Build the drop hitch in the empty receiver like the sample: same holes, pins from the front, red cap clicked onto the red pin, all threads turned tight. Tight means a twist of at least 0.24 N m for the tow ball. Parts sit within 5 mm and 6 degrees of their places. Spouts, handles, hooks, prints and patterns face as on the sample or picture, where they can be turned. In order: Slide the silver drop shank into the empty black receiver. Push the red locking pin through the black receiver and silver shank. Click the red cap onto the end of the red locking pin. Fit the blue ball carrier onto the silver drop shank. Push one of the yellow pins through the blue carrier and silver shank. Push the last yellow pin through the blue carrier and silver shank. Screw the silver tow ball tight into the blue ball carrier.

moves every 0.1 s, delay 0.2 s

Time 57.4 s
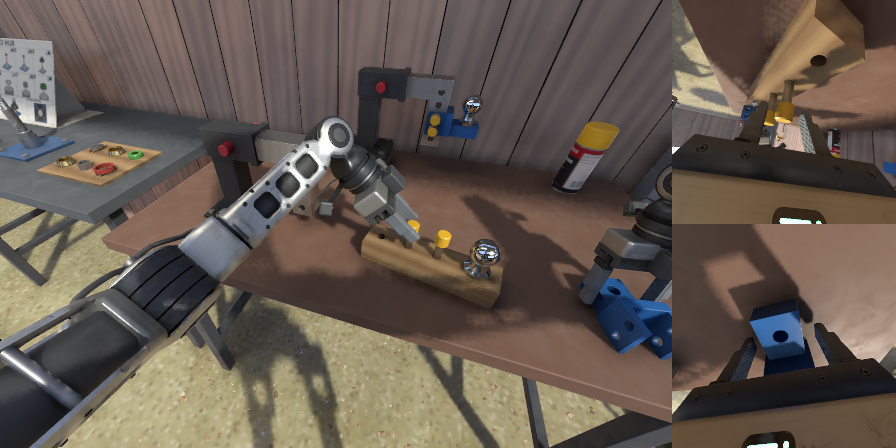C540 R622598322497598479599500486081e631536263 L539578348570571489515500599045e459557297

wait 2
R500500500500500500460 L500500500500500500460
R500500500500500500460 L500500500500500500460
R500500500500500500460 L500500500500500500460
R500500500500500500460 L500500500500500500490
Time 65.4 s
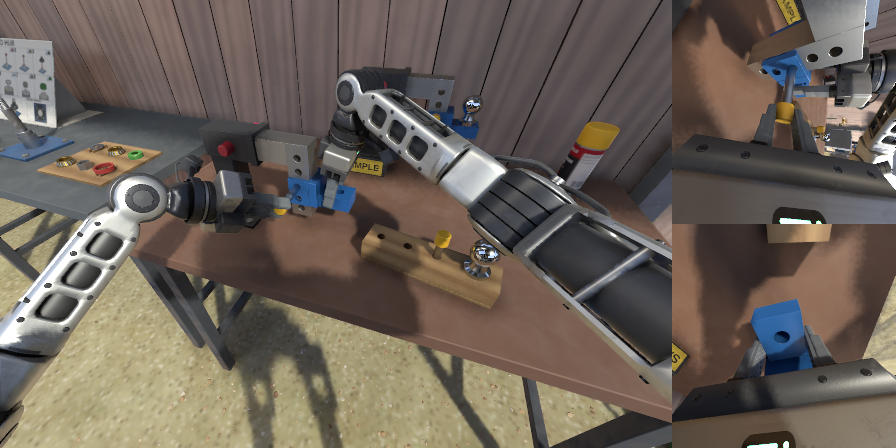C540 R500579374479598506470499404051e555544316 L479571355572546551562424481023e410577269

hold
L500499502
L504499511
L507499521
L509499526
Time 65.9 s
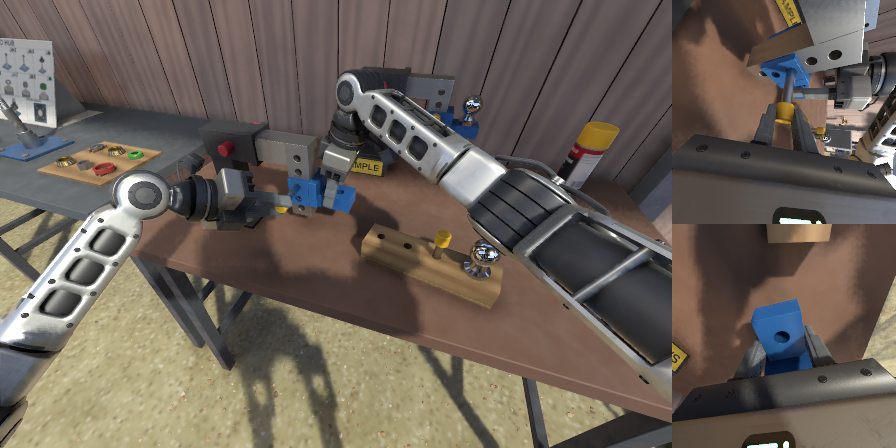C540 R500579374479598506470500404051e555544316 L480571356572547551562424481023e410577270

L508499525
L506499519
L504499512
L502499506
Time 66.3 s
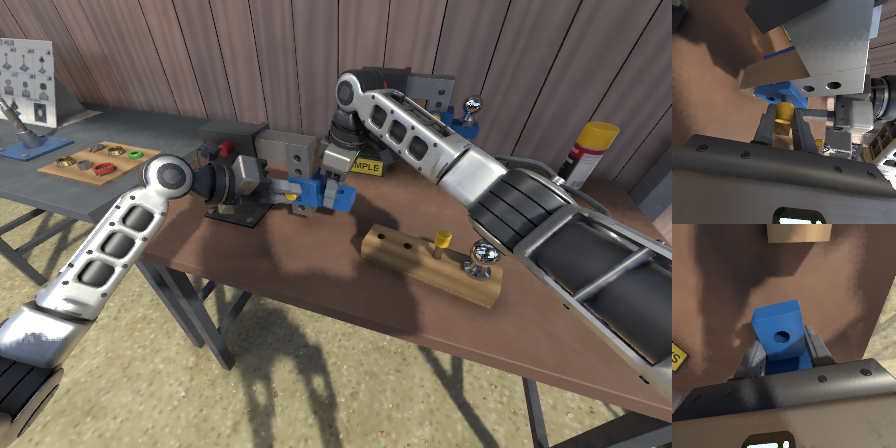C540 R500579374479598506470500404051e555544316 L483571367572547551562424481023e416574277

hold
hold
R498499500500500500521 L500500501500500499518
hold
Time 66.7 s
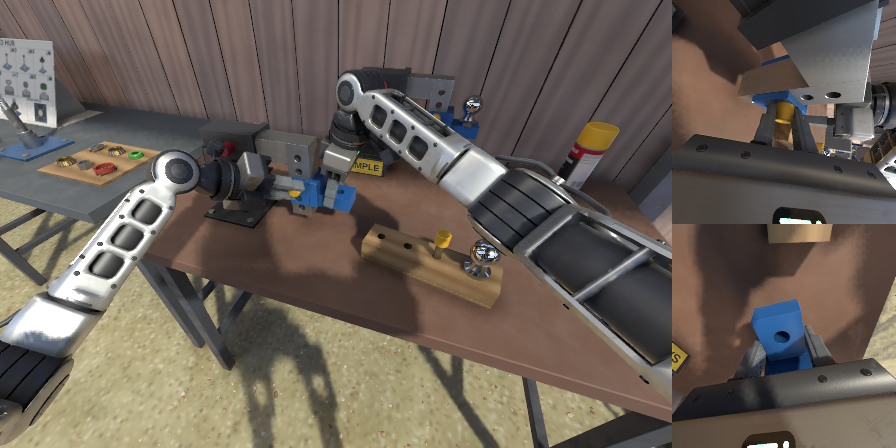C540 R501579374479598506470500405051e555543316 L484571369573547551562424480023e418573280

R500501499
hold
R502498500 L498499499
R506479499501498500500 L487492492
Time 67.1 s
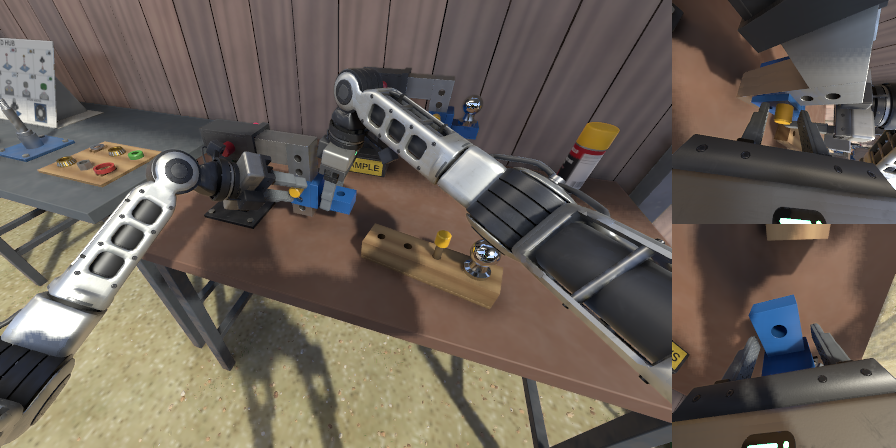C540 R500579374479598506470500405072e555543316 L484571369573546551562424480041e418573280

R510461497503496500500 L477485483499500500500
R512465496506491498500 L481486481494500499500
R512480497508487497500 L492491484488500497500
R512489498510485496500 L500495488486500496500
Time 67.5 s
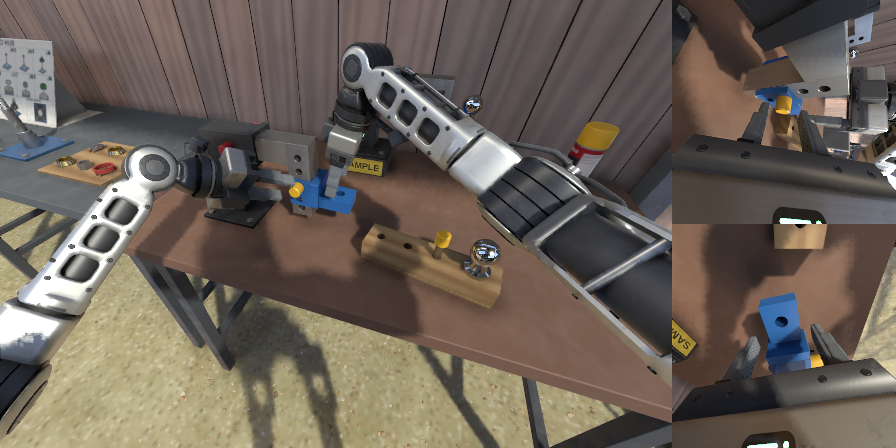C540 R503568373479597509475503403072e557540316 L478567365573546550562423482041e414573277

R512489498511484496500 L503497490486500496500
R511489497510484496500 L506497491486500497500
R511490497510485496500 L508498492486500497500
R511490497510485495500e519496498 L509499493486499497500
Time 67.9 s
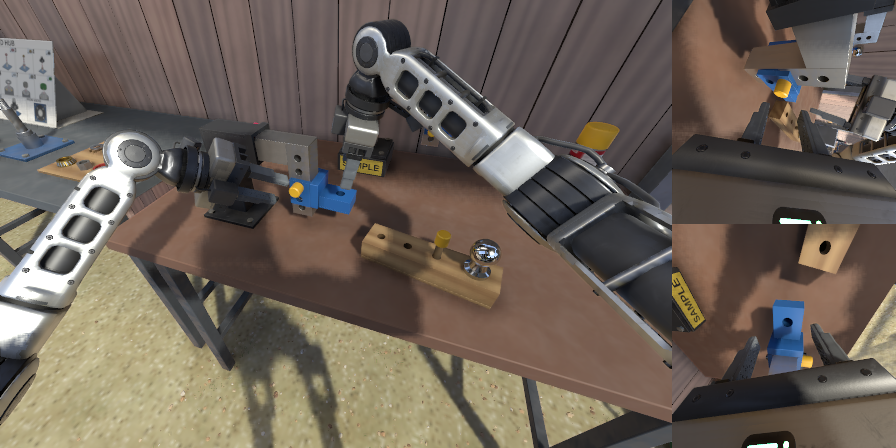C540 R508563372481596519498519402072e565540316 L478565359576551540557418498041e411571278

R510489497510485495500 L509498493485499497500
R510489496510484495500 L511498493485498497500
R510489496510484495500 L512499494486498498500
R511489496510485495500 L512499494486498498500
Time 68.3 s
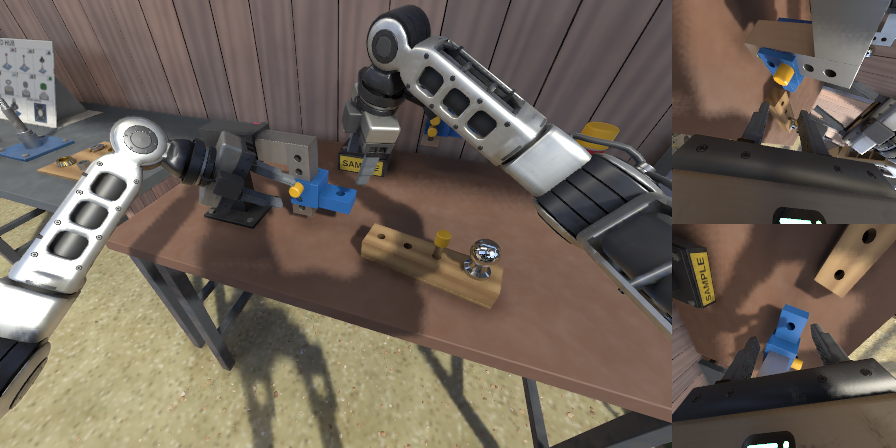C540 R513558371482594530521533408072e573539315 L482564356578555530553417517041e414569281

R510489495511485495500 L513499494486497498500
R510489495511485495500 L515499495486497499500
R510489495510486494500 L516500495486497499500
R510488495510486494500 L517499496486496499500
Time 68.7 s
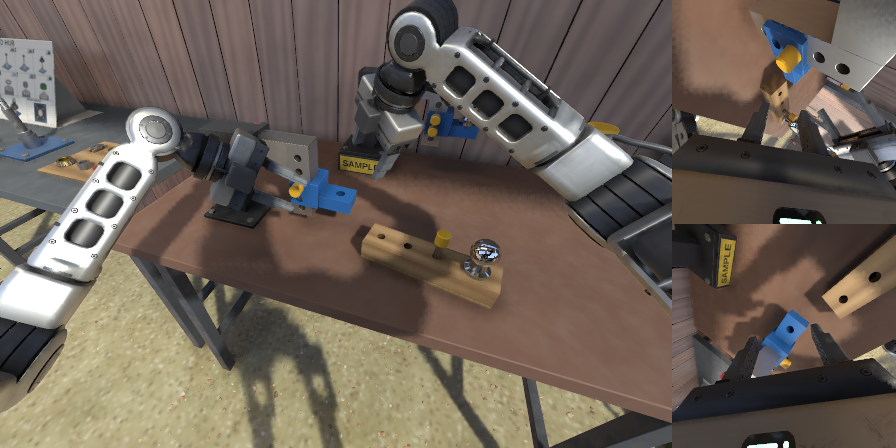C540 R517553369481590540545544422072e581539314 L487564354579558521549421536041e417567284

R509488494510485494500 L517500496486496499500
R509488493510485494500 L519500495486496499500
R509489493510485494500 L520500495487496500500
R509489493510485494500 L520500496487495500500
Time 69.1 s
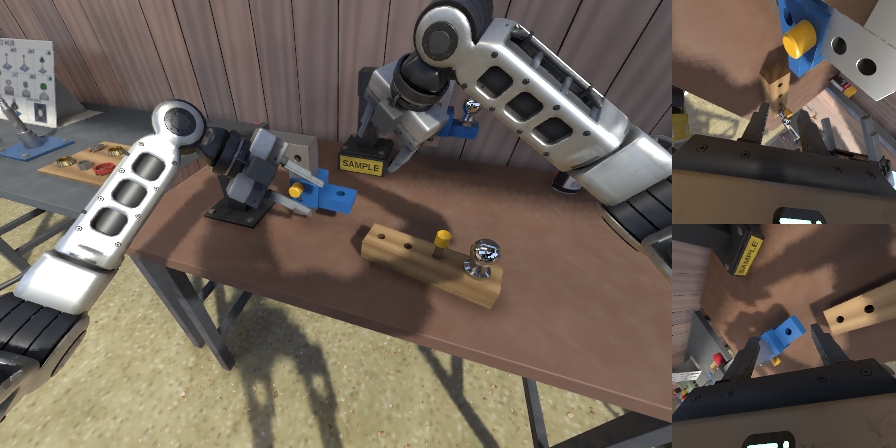C540 R521548366479584549564550442072e588538311 L495564352579560512545430555041e422565288

R509489493510485494500 L521500496486495500500
R509488492510486493500 L521500496486495501500
R509488492510486493500 L522501496487495501500
R508488492510485493500 L523502496487494501500
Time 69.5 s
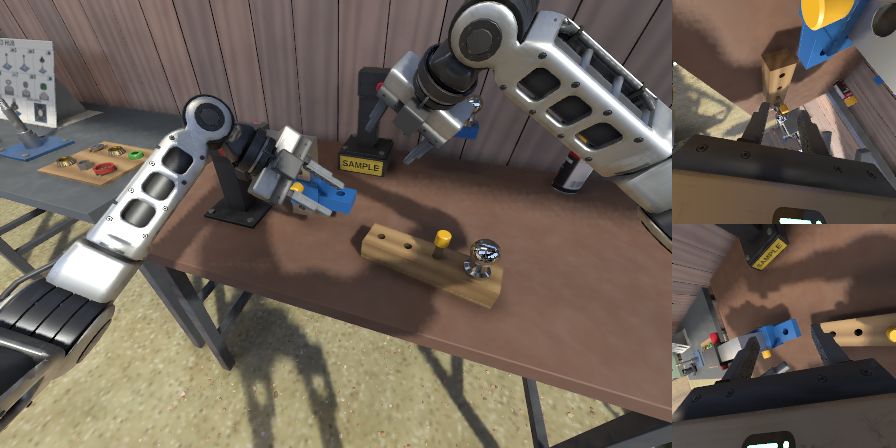C540 R525544363474578557579551466072e596537307 L504564350578562505540443571041e428564291

R508489491510485493500 L524501495487494501500
R508489490510486493500 L524501495487494502500
R508488490510486493500 L525501495487494502500
R507488490510485492500 L525501495487494502500
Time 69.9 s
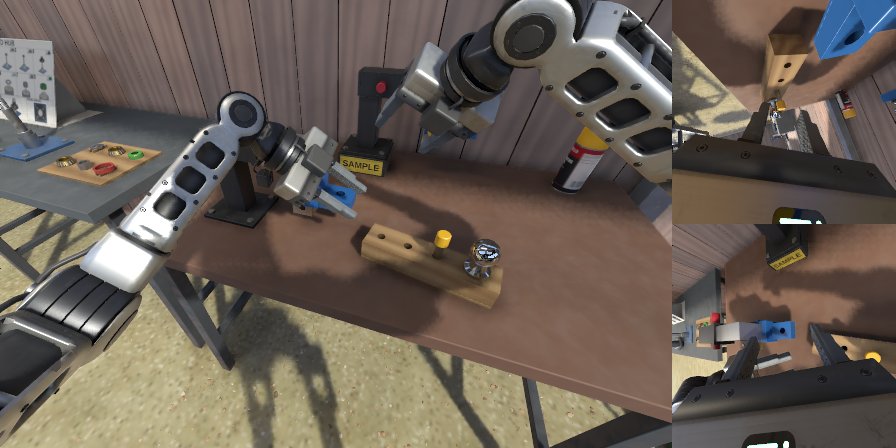C540 R529538359469572562589545492072e603536303 L514564348577564500534459585041e435562294

R507489490509485492500 L525502494488494502500
R507488489509485492500 L526502494488493503500
R507488489509485493500 L526502494488493503500
R507489488509485493500 L526502494488493503500
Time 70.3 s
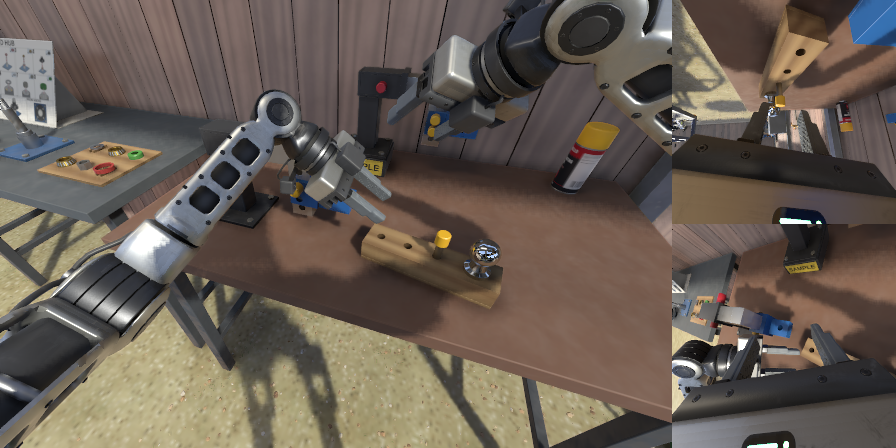C540 R532533355463566565592534518072e610535298 L525565346575566494527477594041e443560297

R507489488509485492500 L525502494488493504500
R506488488509485492500 L521501494491495503500
R506488488509485493500 L514501496494496502500
R505488488509485493500 L507501498
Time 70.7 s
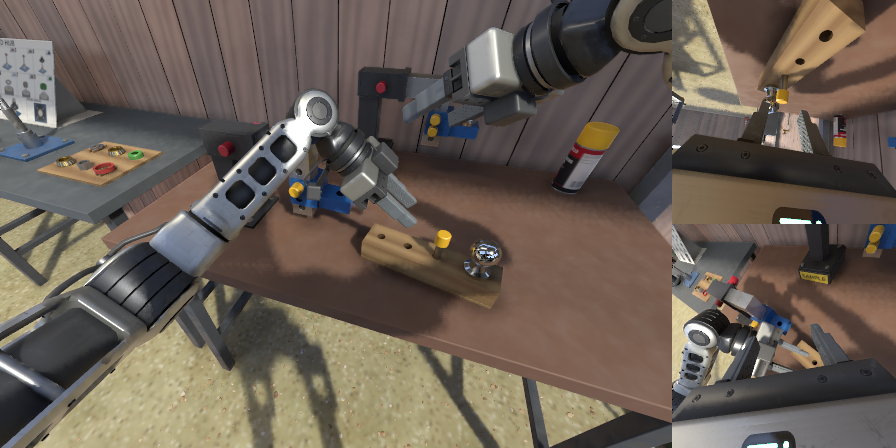C540 R535528350455562565588519543072e616533292 L536566343573568490518496598041e452557298

R505489488509486493500
R504491491507488494500 L500500500500500500500
R503493494505492496500
R501496497502496499500
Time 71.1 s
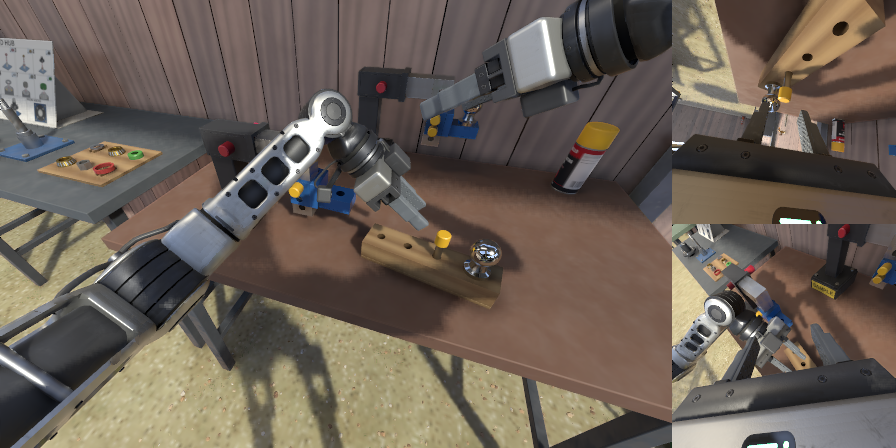C540 R538523345448558562578504562072e620532286 L539566343572568489515500599041e455556298

hold
R500500500500500500500
hold
L501502500
L510510499
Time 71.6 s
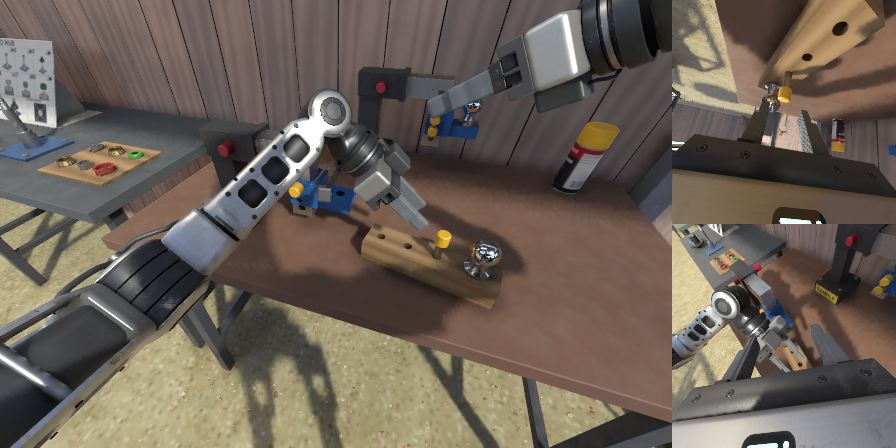C540 R538522343445557561574500567072e622532284 L539566343572568489515500599041e455556298

L520519497
L524522496
L523522496
L517517497
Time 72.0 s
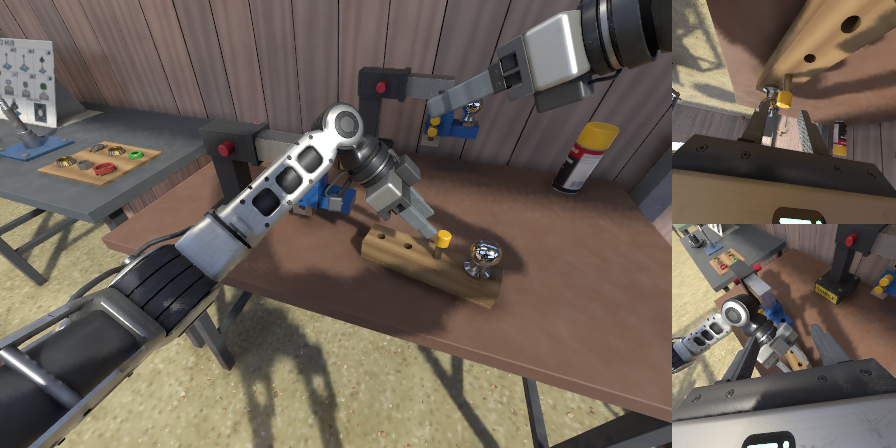C540 R538522343445557561575500567072e621532284 L544571342572568489515500599041e458557298

L512511498
L506505499
L502502500
hold
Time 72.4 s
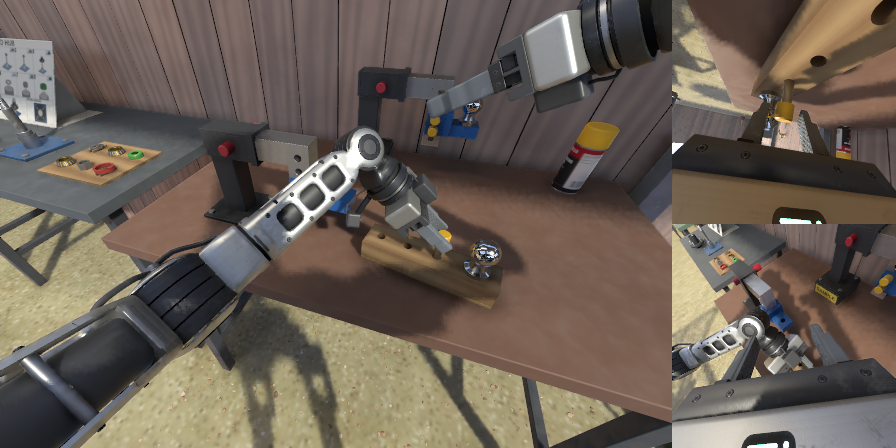C540 R538522343445557561575500567072e621532284 L551578341572568489515500599041e464559296

hold
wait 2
L500500500500500500460
hold
hold
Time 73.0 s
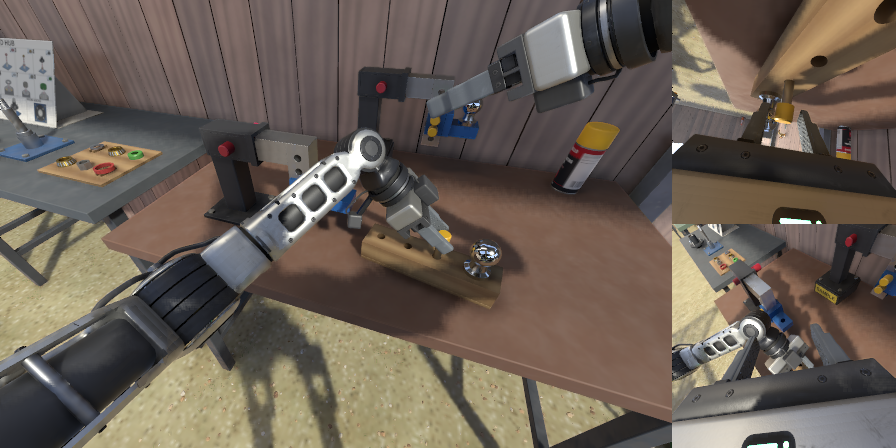C540 R538522343445557561575500567072e621532284 L551578341572568489515500599041e464559296

hold
R502500499498500499500 L500492500
R506500496494502498500 L500479500
R506501495491503497500 L498468500
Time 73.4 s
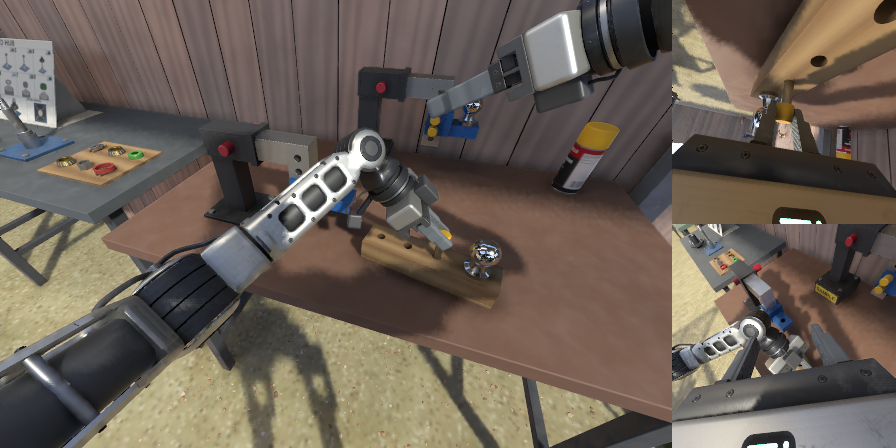C540 R538522343445558561575500567072e621532284 L551578341572568489515500599023e464559296

R503503496491502497500 L493465501502501500500
R498508497491502497500 L480471503505504501500
R496514499491503496500 L463482505510507502500
R496519499491503495500 L454491506514509502500
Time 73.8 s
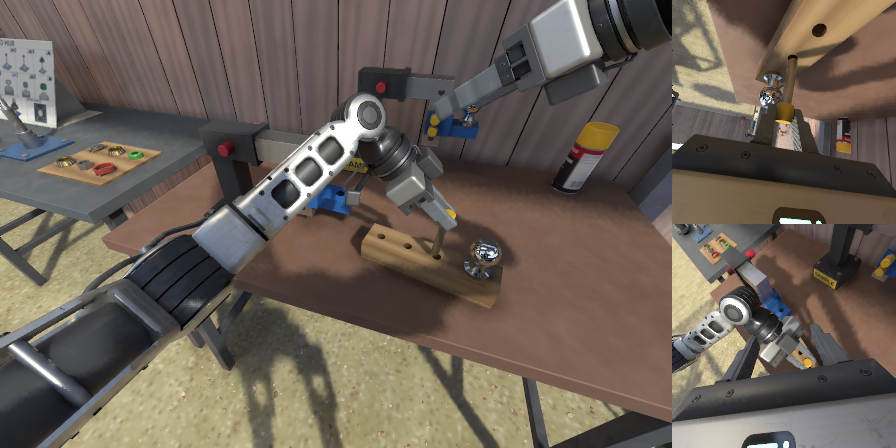C540 R540523342450567555577505564072e620530286 L549565341572569490517498599023e463554298

R500521499492503495500 L455494505515510503500
R505520498492503495500 L460494504514510504500
R507519498492503495500 L464494503515509504500
R508519498492503494500 L468495503515509504500
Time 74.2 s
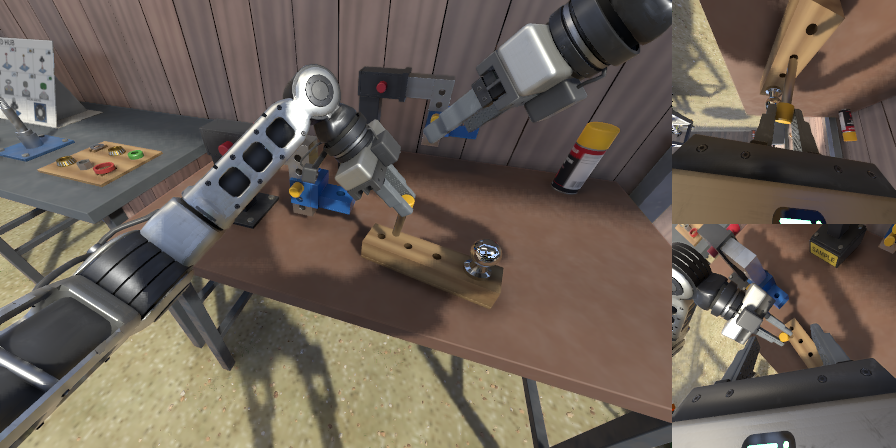C540 R539531341457577548580507560072e617530290 L530561343567574495530479593023e451554300

R509518497492503494500 L472495502515509505500
R510517496492503495500 L476495501515509505500
R511516496492503495500 L480496500514508505500
R512516496492504494500 L483497500514508506500
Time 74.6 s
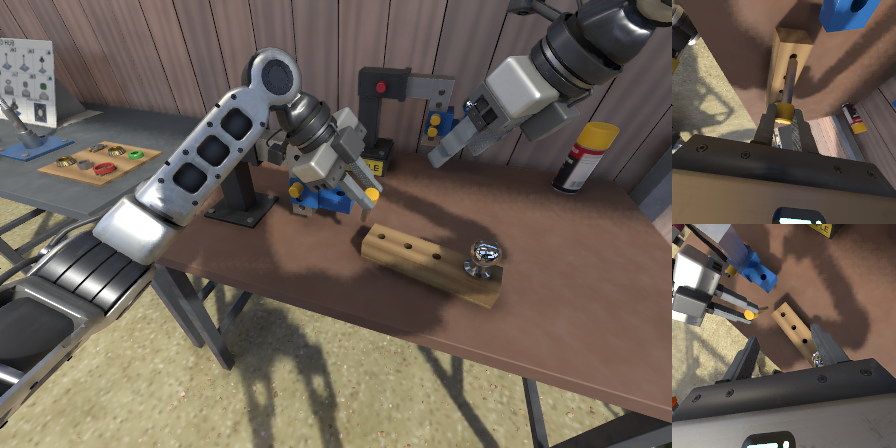C540 R543539340466585540583507555072e616531291 L517558344562579503544462581023e440553299

R512516496492504494500 L486496500515508506500
R512515496492503495500 L488496500515508506500
R512515496492503495500 L491497499514508507500
R513515496492503494500 L493498499514508507500
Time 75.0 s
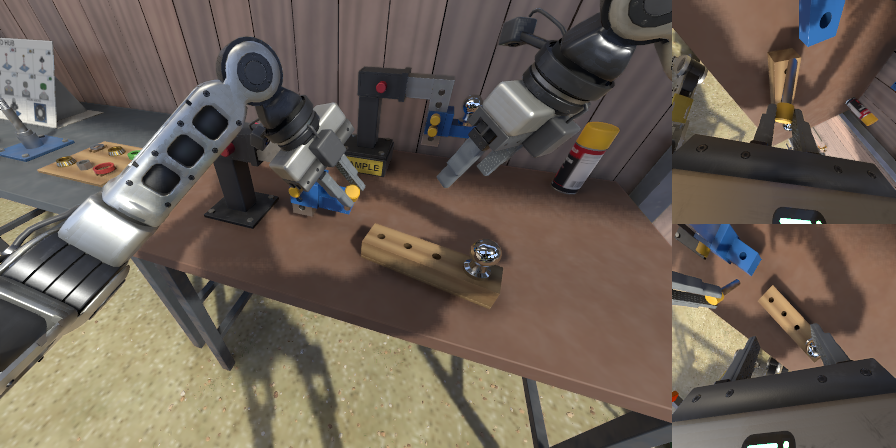C540 R548546338475592531587506550072e616531291 L510557344556582514557450566023e434552298

R513514495492503494500 L494498499515508507500
R513514495492503495500 L494498500515507508500
R514514495492504495500 L495498500514507508500
R514513495492504495500 L494498501514507508500
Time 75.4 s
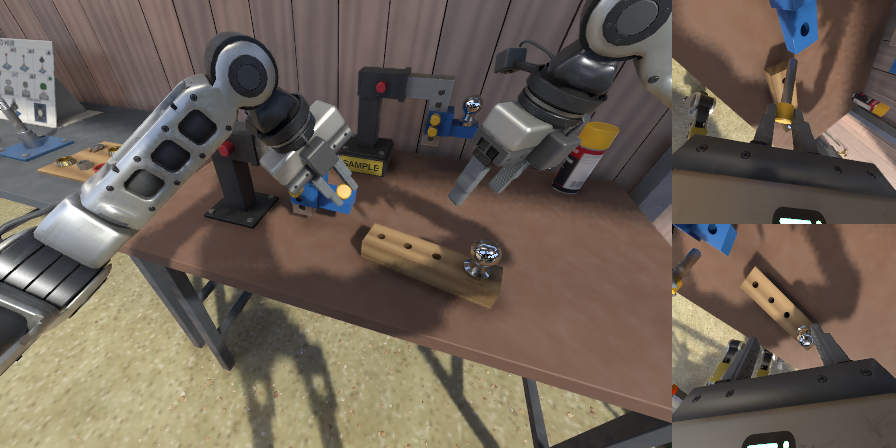C540 R554552337484597521589505545072e616532291 L507556344549583526569445546023e429551298

R513513495492503494500e501496499 L493499502514507509500
R514513495492503494500e502493498 L490499504513507509500
R514512495492503495500e503494497 L486499506513507510500
R512511496493503496500e503497497 L485499506512506509500
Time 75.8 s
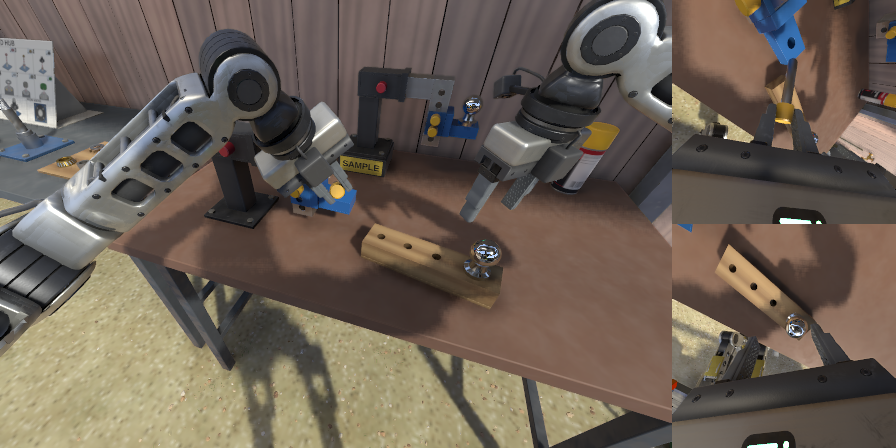C540 R560558335493599509592502540072e617532290 L504556344541583539581447527023e426549297

R509508497495502496500e501498499 L487499505509504507500
R506505498497501497500e499498501 L491500504505502504500
R502502499499501499500
hold
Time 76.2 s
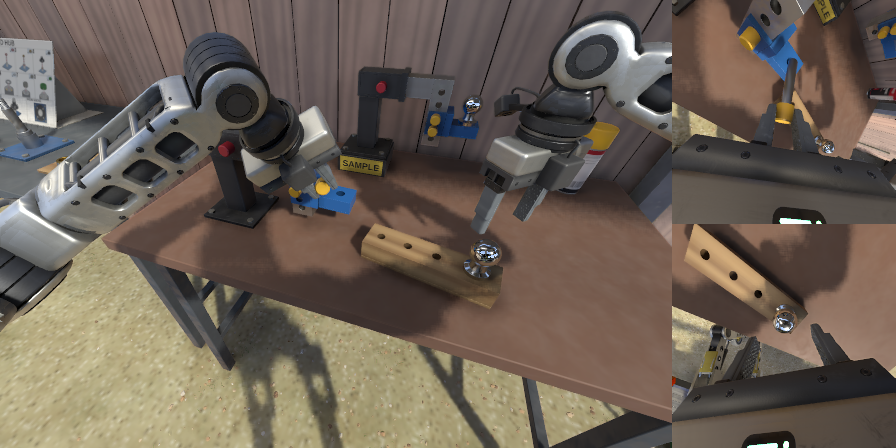C540 R564562333500600500593500537072e618531289 L498556347534581548588455513023e422547296

L500499500
hold
hold
R500515500
R500529500
